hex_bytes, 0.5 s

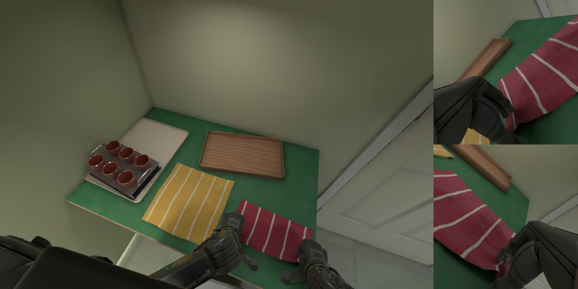R 253 657 116, 2 100 6, 36 -6 93, 31, tips 7 -1 105, 17 39 104, 4 45 105, -8 36 47, -18 35 43. L 63 658 188, 2 100 6, -36 6 -93, 37, tips 7 4 104, 18 -46 106, 4 -46 105, -8 -36 47, -18 -35 43. Base. Head 14 50. Camera 684, 0 76 65, 100 0 0

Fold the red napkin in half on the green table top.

7F68617F181C7F78009538008008008008008008008008008008008008008008008027837EF7BF7F88018B6800800800800800800800800800800800800800800800800800800800800
